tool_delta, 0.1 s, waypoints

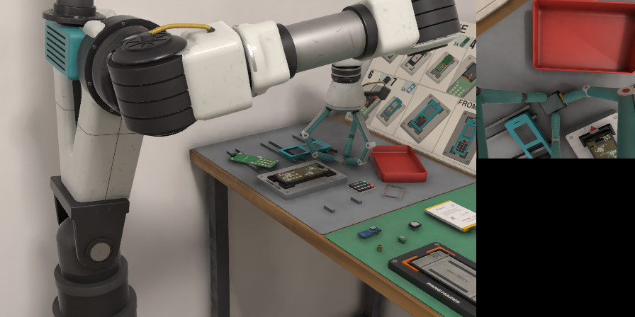R 220 557 1253, 2 100 2, -46 3 -89, 33, tips 0 -24 167, 18 10 166, -21 12 167. Camera 537, 0 39 92, 100 1 0

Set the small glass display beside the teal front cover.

R500500499500500500504t500497500i501501500m498501500
